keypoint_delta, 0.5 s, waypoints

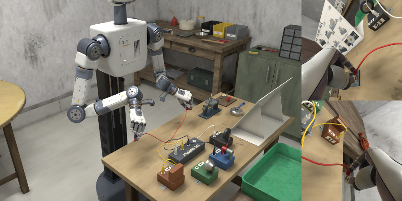R -83 804 1175, -24 91 -33, 43 -21 -88, 1, tips 15 35 125, 16 57 126, 7 45 63, -10 42 56, -22 41 51. L 216 831 1516, 36 90 24, -87 23 43, 1, tips 15 -35 125, 16 -57 126, 7 -44 63, -10 -41 57, -22 -42 51. Base. Camera 937, -1 46 89, 100 2 0

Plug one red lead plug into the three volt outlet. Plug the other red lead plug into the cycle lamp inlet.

R571462430580514529569516535t502517495i503485494m500500500r500501499l501500500 L512462438471516422466517434t501489497i502510497m500500500r500499500l500500500 B500500500
